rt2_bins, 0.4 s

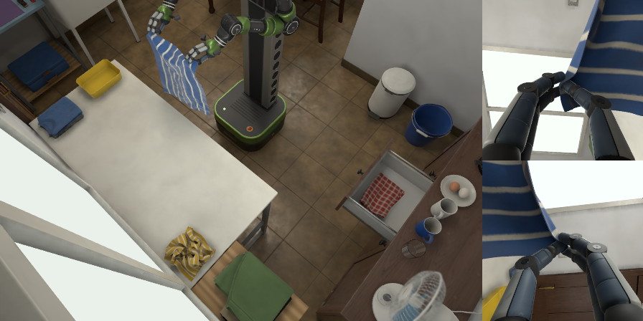R 510 -137 719, 95 31 0, 0 -1 100, 0, tips 0 -4 145, 12 2 147, -12 3 147. L 511 122 719, 98 -21 1, 1 0 -100, 0, tips 0 6 146, 12 -4 148, -12 -2 146. Base. Camera 1067 995 1827, -29 -31 -91, -68 73 -3

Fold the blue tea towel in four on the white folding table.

0 126 128 102 120 149 128 254 128 128 128 128 128 128 128 128 128 126 127 102 133 150 128 255 128 128 128 128 128 128 128 128 128 128 128 128
